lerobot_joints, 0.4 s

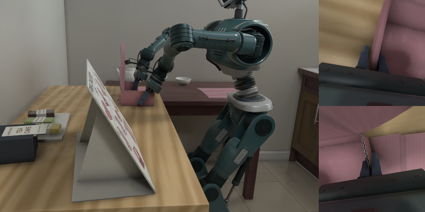R joints 88 46 -106 106 63 -64 68, 504 -191 18, 36 1 -93, 2 -100 0, 2. L joints 96 18 -119 110 51 -69 104, 475 49 22, 54 2 -84, -3 -100 -4, 16. Torso joints 387. Base. Camera 552 1415 405, -12 -95 -28, -99 11 3
{"right_j1.pos": 88.0, "right_j2.pos": 45.5, "right_j3.pos": -106.2, "right_j4.pos": 106.4, "right_j5.pos": 63.4, "right_j6.pos": -64.4, "right_j7.pos": 68.3, "right_grip.pos": 2, "left_j1.pos": 96.4, "left_j2.pos": 18.4, "left_j3.pos": -119.3, "left_j4.pos": 110.1, "left_j5.pos": 50.8, "left_j6.pos": -68.6, "left_j7.pos": 103.6, "left_grip.pos": 15, "t1.pos": 387.0, "forward.pos": 0.0, "left.pos": 0.0, "turn_left.pos": 0.0}

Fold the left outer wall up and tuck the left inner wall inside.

{"right_j1.pos": 88.1, "right_j2.pos": 45.6, "right_j3.pos": -106.1, "right_j4.pos": 106.2, "right_j5.pos": 63.3, "right_j6.pos": -64.5, "right_j7.pos": 68.6, "right_grip.pos": 0, "left_j1.pos": 95.8, "left_j2.pos": 18.7, "left_j3.pos": -120.2, "left_j4.pos": 110.9, "left_j5.pos": 47.0, "left_j6.pos": -67.9, "left_j7.pos": 104.6, "left_grip.pos": 20, "t1.pos": 385.3, "forward.pos": 0.1, "left.pos": -0.1, "turn_left.pos": 0.0}
